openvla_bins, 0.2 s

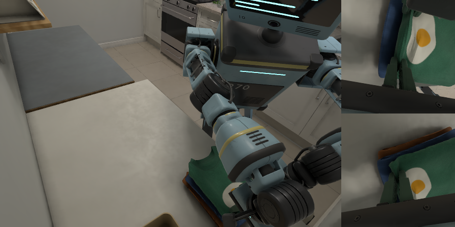R 178 268 557, -16 49 86, -51 -78 35, 7. L 258 237 602, -43 59 69, -52 -78 34, 6. Base. Camera 626, 6 -76 -65

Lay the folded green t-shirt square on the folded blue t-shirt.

130 133 126 128 128 128 12 130 132 126 128 128 128 11 128 128 128
